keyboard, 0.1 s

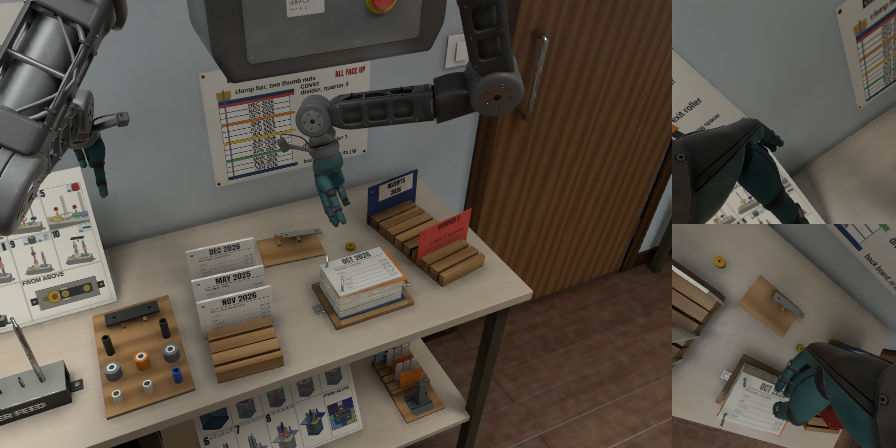R 6 745 983, 35 61 -71, -5 77 64, 13, tips 15 32 124, 24 61 125, 6 61 125, -10 41 66. L -464 620 956, 0 100 0, 39 0 -92, 96, tips 15 12 123, 21 -106 124, 4 -106 125, -13 -107 122. Base. Camera 915, 0 61 79, 100 0 0

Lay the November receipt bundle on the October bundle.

R> a12 s12 i4 q1 x1
